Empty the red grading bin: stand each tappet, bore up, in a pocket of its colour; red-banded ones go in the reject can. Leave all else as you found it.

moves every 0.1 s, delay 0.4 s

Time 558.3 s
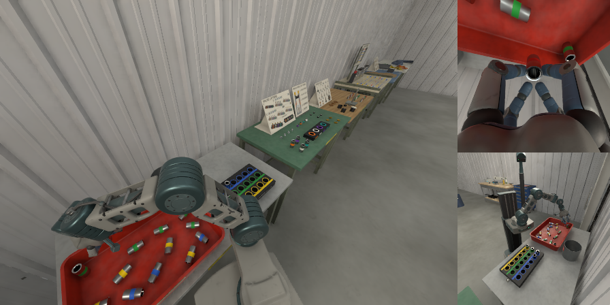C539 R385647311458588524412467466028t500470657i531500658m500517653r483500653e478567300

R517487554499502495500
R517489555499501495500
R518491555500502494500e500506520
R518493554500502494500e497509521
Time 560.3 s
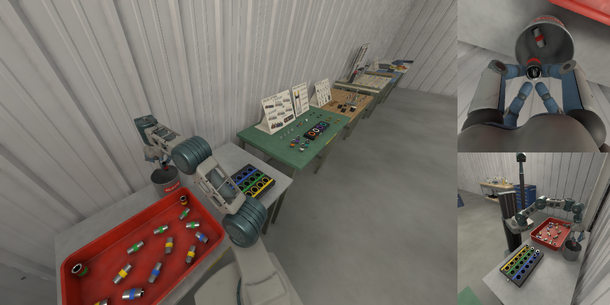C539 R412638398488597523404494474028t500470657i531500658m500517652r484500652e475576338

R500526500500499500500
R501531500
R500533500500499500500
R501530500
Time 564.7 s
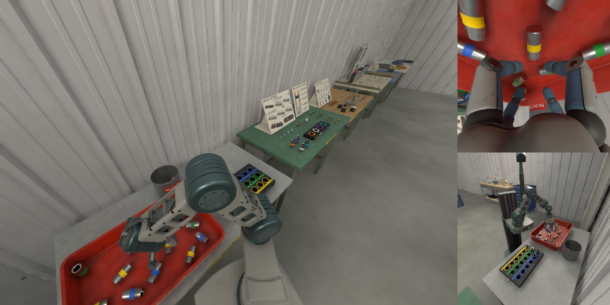C539 R437668321494591541421470553063t500459657i541500657m500541657r459500657e494564300

R500501500
R500505500
R500510500501500500500
R499518500
R499524500
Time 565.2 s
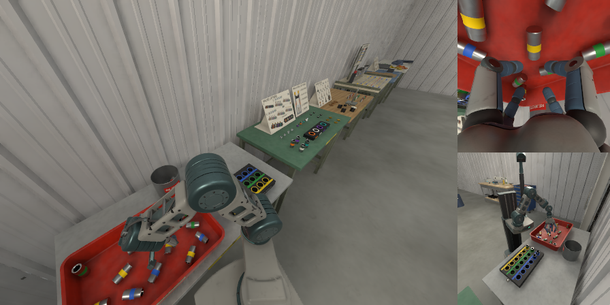C539 R437668321494591541421471554063t500459657i541500657m500541657r459500657e494564300

R500525500
R501522500t500506500i494500500m500494500r506500500
R501515500t500512500i488500500m500488500r512500500
R500509500t500512500i488500500m500488500r512500500
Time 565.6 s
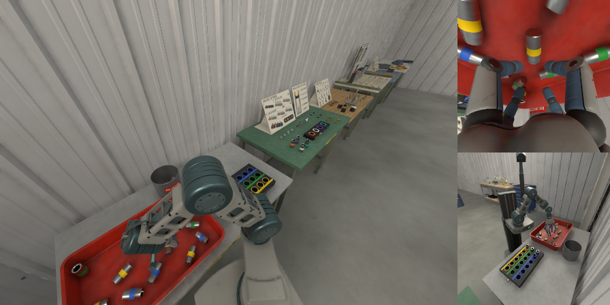C539 R437672321494591542421470553063t500459657i541500657m500541657r459500657e491565299

Rt500511500i488500500m500488500r512500500
Rt500501499i498500499m500499499r501500499
Rt500503497i494500496m500497497r502500497
Ri493500496
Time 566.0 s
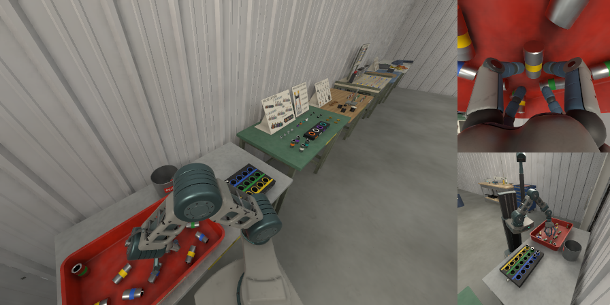C539 R437681321494591542421470553052t500465658i536500658m500536657r464500657e486569298

Rt500503498
R500499500i494500498
R500495500
R500490500
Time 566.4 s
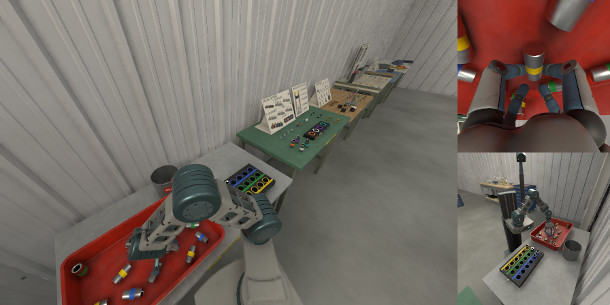C539 R437682321494591542421470553040t500469657i532500658m500528656r472500656e486570298

R500484500498500500500
R500479500495500499500
R500474501489501498500
R500471502482501497500
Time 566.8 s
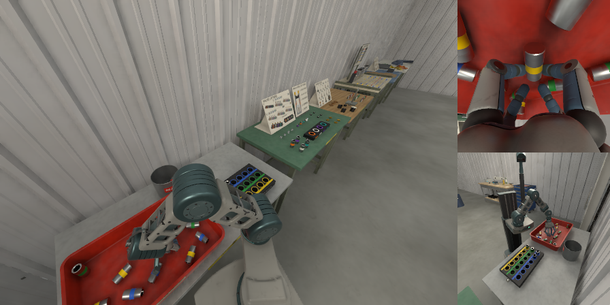C539 R437681321494591542421470553038t500469657i532500657m500525655r474500655e486569298

R499468503477500497500
R499467503475500497500
R499470503475500497500
R500474503477500497500
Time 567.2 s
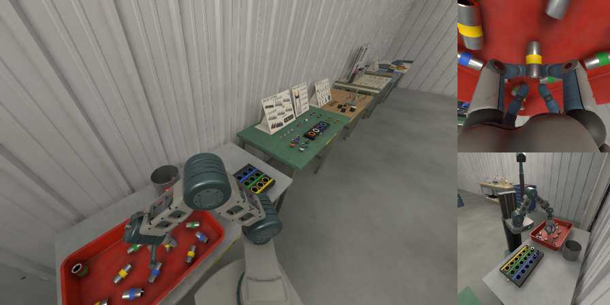C539 R437672320496595532421478557038t500469657i532500657m500525655r474500655e492565302

R500482503483500498500
R500488502489500499500
R500494501494500499500
hold
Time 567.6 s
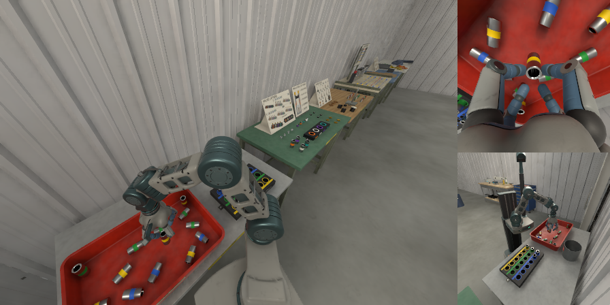C539 R437660320500600499420501560038t500469657i532500657m500525655r474500655e500561313

hold
R500500499499500500500
hold
hold
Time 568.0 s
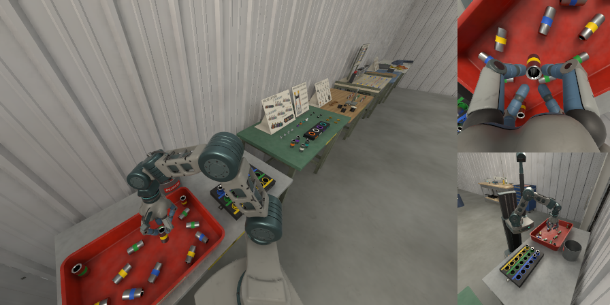C539 R437656321502599486420510559038t500469657i532500657m500525655r474500655e500562319

hold
R505495503t500506498i490500496m500497499r504500499
R511490507501501500500t500507498i488499495m500495498r506500498
R522483513502502500500t500508498i487499495m500494498r507500498
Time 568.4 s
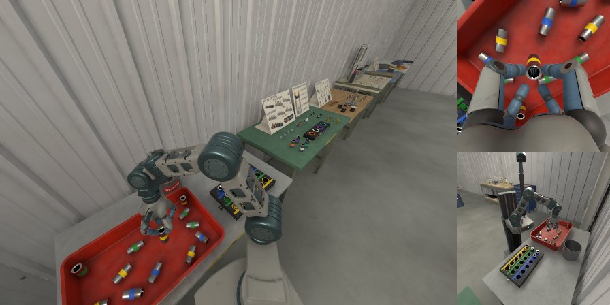C539 R437656320502599485420511559038t500469657i532500657m500525655r474500655e500562319

R531479518503503499500
R539477523504504499500
R543477526504504499500
R546480527504503499500
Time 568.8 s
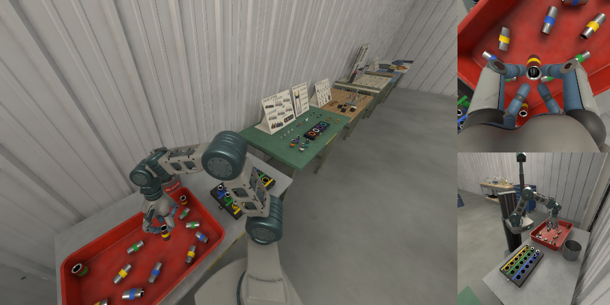C539 R440653322502599486421510560034t500469657i531500657m500522653r478500653e502561319

R547484528504503500500
R548488528504504500500
R549491529504504499500
R549495529504504499500
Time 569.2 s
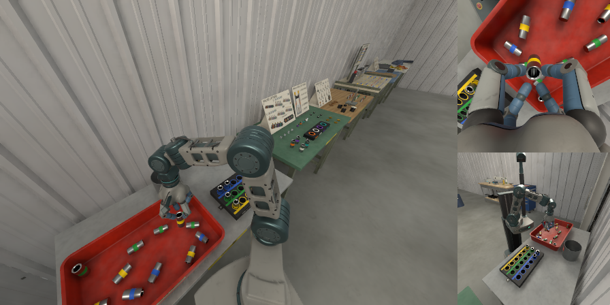C539 R456644333502600491424507565031t500470657i531500657m500519653r481500652e517557318

R548498529504504499500
R548502529505504499500
R548506529505504499500
R548510529504504500500
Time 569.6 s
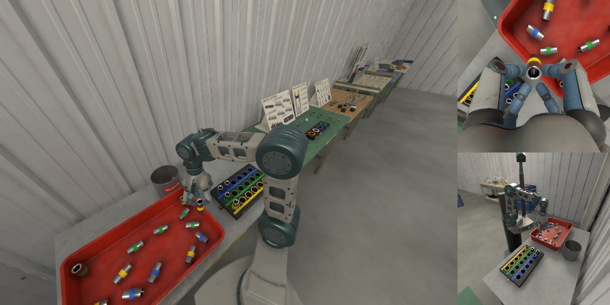C539 R476640345501600497427503569031t500470657i531500657m500519653r481500652e534554314

R548513528504504500500
R547517527505504500500
R544521526505504500500
R539525523504503500500
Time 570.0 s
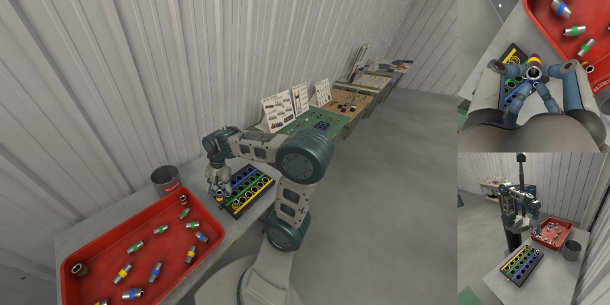C539 R496642357501600503431499573031t500470657i531500657m500519653r481500652e545553310

R532527519503503500500e506504510
R522527513503502500500
R513525507
R504518504
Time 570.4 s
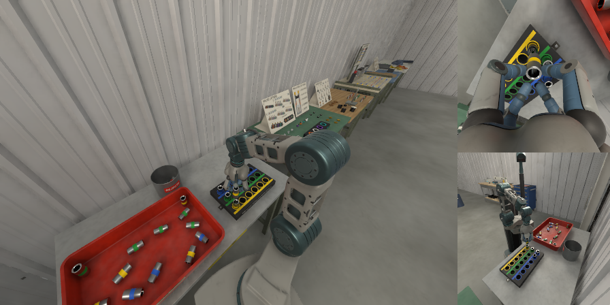C539 R515650369501600508435494576031t500470657i531500657m500519653r481500652e550553309

R500511501
R500505499
hold
hold
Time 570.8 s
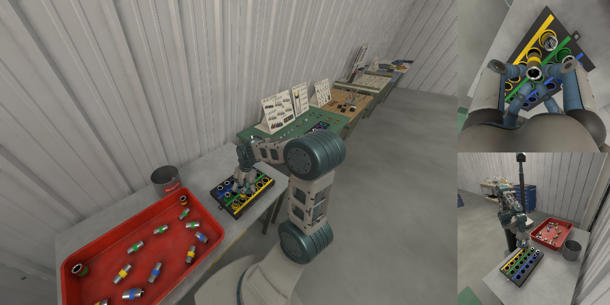C539 R523661373501599511437492577031t500470657i531500657m500519653r481500652e551555313

Rt500508497i488499495
Ri488499495
R499502500501501500500i488499496
R499506499503501499500i488499496
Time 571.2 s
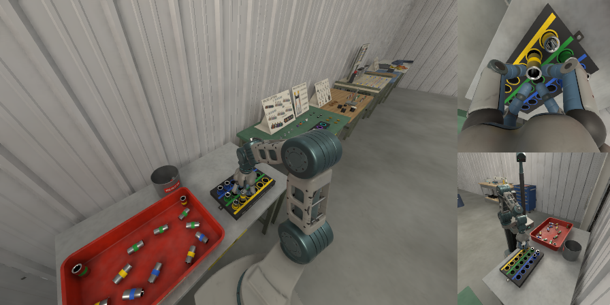C539 R523663374501599511437492577031t500470657i531500657m500519653r481500652e550556315

R499509498503500498500i488499495
R500509498i487499495
R500510499i487499495
R501511500i487499495
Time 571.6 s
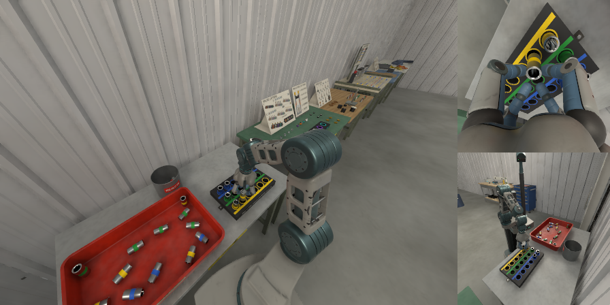C539 R523664374501599512438491578031t500470657i531500657m500519653r481500652e550556315

R500512500t500504499i494499498
R500511500t500501500i501500500
R500507500t500498500i502500500m500502500r498500500
Rt500496500i503500500m500505501r495500501
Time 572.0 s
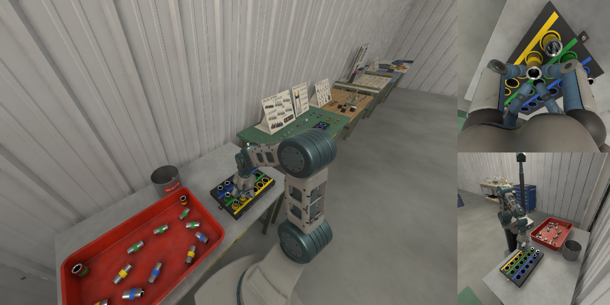C539 R523668373503599515437490577030t500470657i531500657m500519653r481500652e548556316

Rt500496500i503500500
Rm500503500r497500500
Ri500500499m500503500r497500500
R500499499i499500500m500507502r492500502
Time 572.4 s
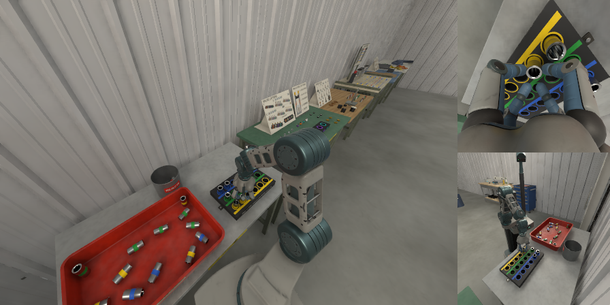C539 R523672373503599515437490577033t500468657i534500657m500520653r480500652e547557319

R499494499t500499500i500500501m500509503r490500503
R496488498500501500500m500509503r491500503
R488483495500504500500i501500500m500506502r494500502
R478480491500507500500t500495500i505500500m500509502r492500502
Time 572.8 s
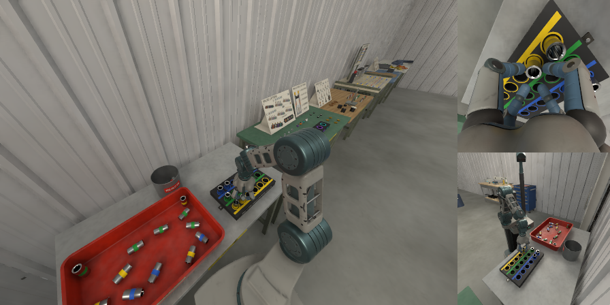C539 R523672373503599515437490577041t500465657i535500657m500525653r476500653e547557319

R465483486499510501500r493500501
R455489482499513501500
R450494480499516501500
R448497479499516501500
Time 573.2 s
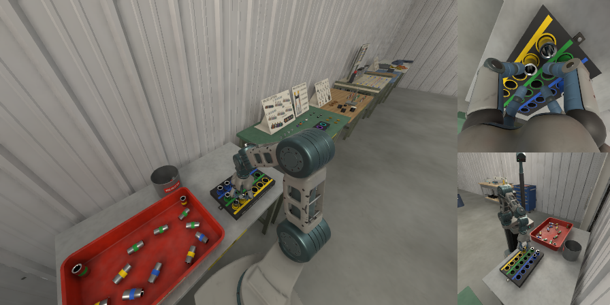C539 R519667372503599515440490580052t500464657i536500658m500534656r466500656e547556316

R447499478499516501500
R447500478499516501500
R447501478499516501500
R448502479499516501500
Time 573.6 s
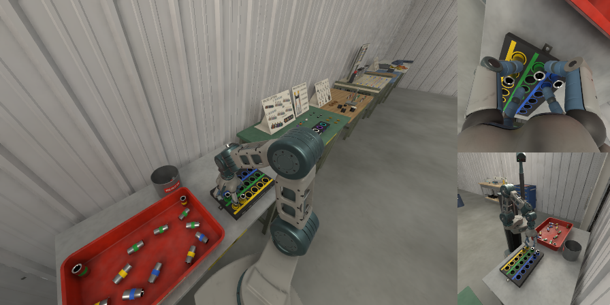C539 R501662364504599513457490590062t500459657i541500658m500540658r460500657e541555315

R448503479499516501500e464509505
R448504479499516501500e463512504
R448506478499516501500
R448507478499515501500
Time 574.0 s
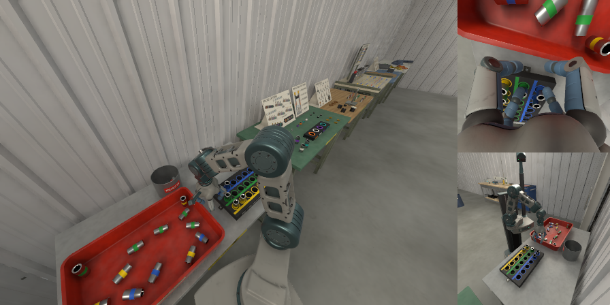C539 R479662355506599511479491597062t500459657i541500658m500540658r459500657e528556317

R448509479500515501500
R449509480500516501500
R454511481500515501500
R461512484500512500500
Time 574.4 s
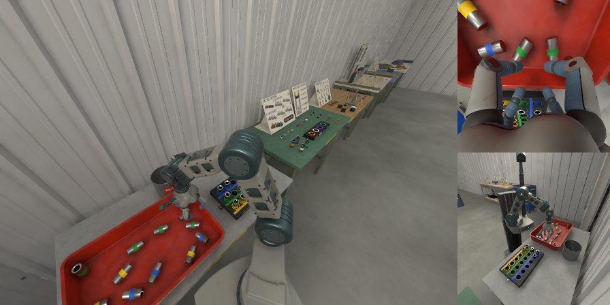C539 R458664345508599508503492600062t500459657i541500658m500540658r459500657e512560319

R473510489500508500500
R484507494500505501500
R494503497
hold
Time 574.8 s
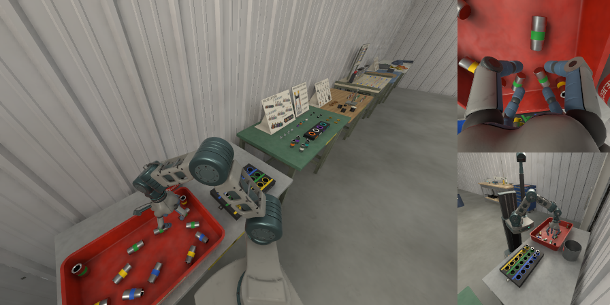C539 R438668337510599506524492597062t500459657i541500658m500540658r459500657e494566319

hold
hold
R501505501
R501511501
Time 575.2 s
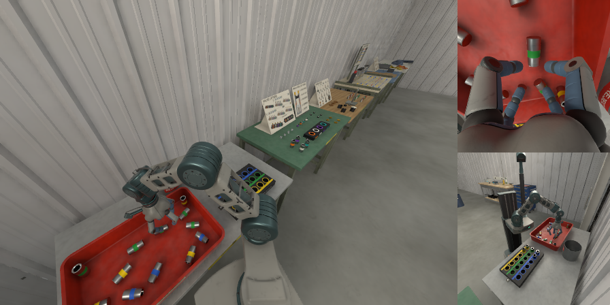C539 R432671334510599505530492595062t500459657i541500658m500540658r459500657e486569318

R500518501500499500500
R500523501
R500524500500499500500
R500520500t500506500i493500500m500494500r505500500
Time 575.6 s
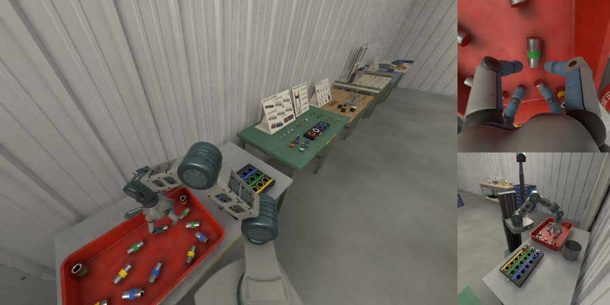C539 R432672334509599505530492595062t500459657i541500658m500540658r459500657e486569318

R500514500t500512500i487500500m500488500r511500500
R501509500t500512500i487500500m500488500r511500500
Rt500511500i489500500m500488500r511500500
Rt500498500i500500499m500494500r505500500
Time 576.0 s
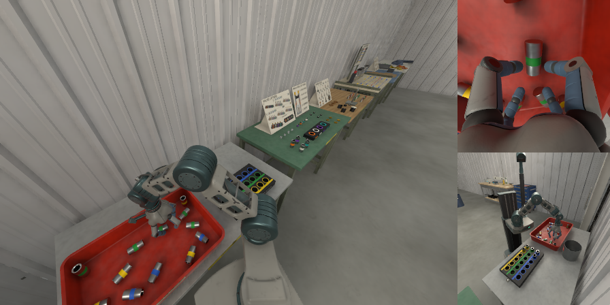C539 R432681335510599505529492595062t500459657i540500658m500540658r459500657e482572319

R500501501m500496500r505500500
Rt500505498i493500497m500498499r501500499
Rt500510498i488500497m500494497r505500498
R500499500t500511497i487500497m500493497r506500497
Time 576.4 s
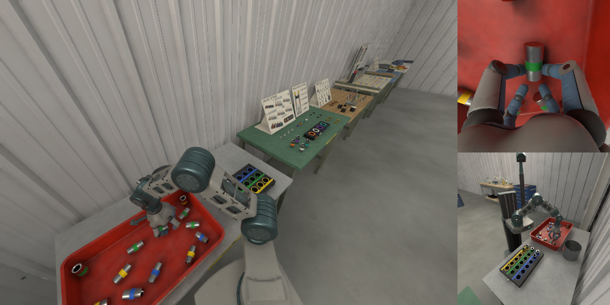C539 R432684335509599505529492595038t500469659i531500659m500527658r472500657e481574320

R501495500
R501490500
R500483500499499501500e511495500
R500479500498500502500
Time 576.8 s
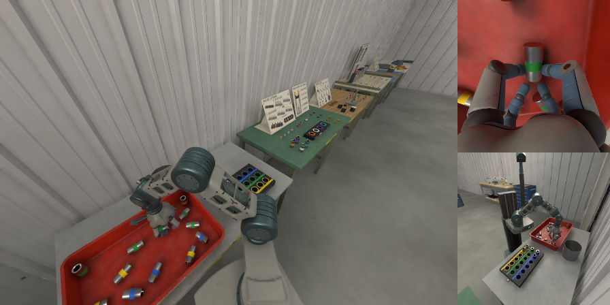C539 R432684335509599505529492595034t500469658i531500658m500522656r476500656e481574320

R501474501497500505500
R501470500496500507500
R501468500495500509500
R501468501495500510500
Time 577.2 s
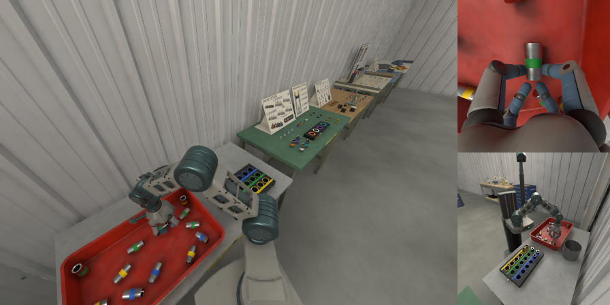C539 R432679335509600504528493596029t500470658i531500659m500518655r480500654e483573319

R501471501495500510500
R501476501495500508500
R501483501496500506500
R500489501497500504500
